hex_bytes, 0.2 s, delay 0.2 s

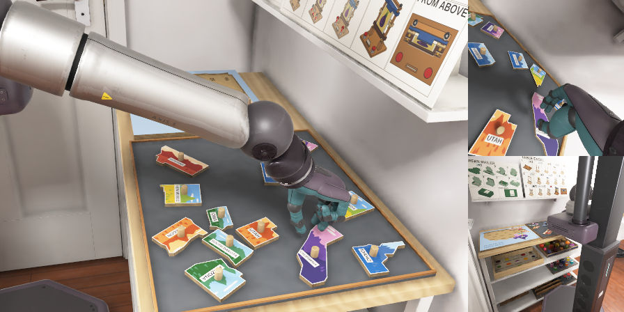R 156 457 593, 4 100 2, 88 -5 48, 20, tips 15 29 124, 24 64 125, 7 65 125, -10 40 66, -21 39 60. Base. Camera 511, 3 49 87, 100 -6 0

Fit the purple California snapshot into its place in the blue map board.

7A47E582A800800800C87800800800800800800800800800800800800800800800800800800
